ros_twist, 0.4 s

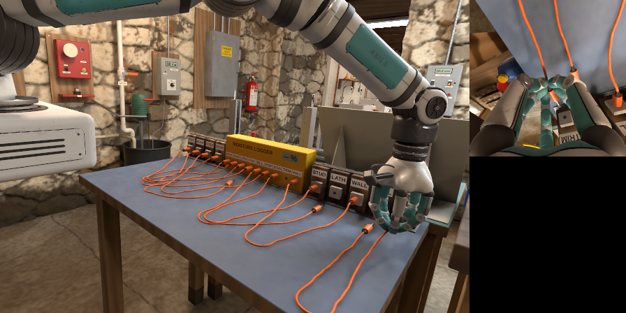R 643 -413 807, 3 0 -100, 98 21 3, 15, tips 0 -12 145, 12 -3 146, 13 12 146, -13 9 146, -8 -3 143. Base. Camera 4 -519 1074, 72 65 -24, 68 -74 6

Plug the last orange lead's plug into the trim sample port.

twist: {linear: {x: 0.048, y: -0.004, z: -0.018}, angular: {x: 0.00, y: -0.13, z: -0.04}}
gripper: {position: 0.000}
thumb: {thumb_x: 0.000, thumb_y: 0.000, thumb_z: 0.000}
index: {index_x: 0.000, index_y: 0.000, index_z: 0.000}
middle: {middle_x: 0.000, middle_y: 0.000, middle_z: 0.000}
ring: {ring_x: 0.000, ring_y: 0.000, ring_z: 0.000}
little: {little_x: 0.000, little_y: 0.000, little_z: 0.000}
cmd_vel: {linear: {x: 0.000, y: 0.000}, angular: {z: 0.000}}
